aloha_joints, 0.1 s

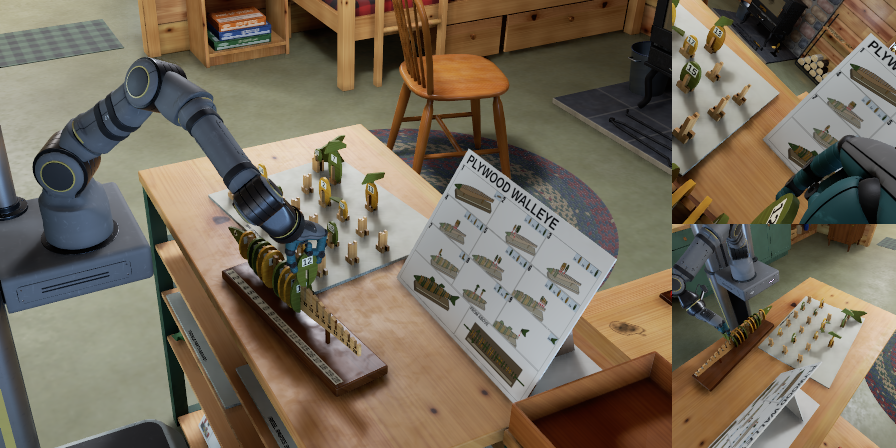R joints 30 43 -44 83 71 76 -99, 394 -355 157, 0 13 -99, 99 15 2, 24, tips 12 14 104, 12 64 105, 5 38 53. Torso joints 582. Base. Camera -117 -1549 1059, 36 76 -53, 90 -43 0
[0.527, 0.752, -0.768, 1.449, 1.239, 1.325, -1.720, 0.30, 0.012, 0.014, 0.104, 0.012, 0.064, 0.105, 0.005, 0.038, 0.053, 0.582, 0.000, 0.000, 0.000]

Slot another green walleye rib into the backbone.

[0.532, 0.766, -0.759, 1.449, 1.243, 1.322, -1.723, 0.12, 0.014, 0.035, 0.100, 0.015, 0.045, 0.101, 0.005, 0.038, 0.053, 0.582, 0.000, 0.000, 0.000]
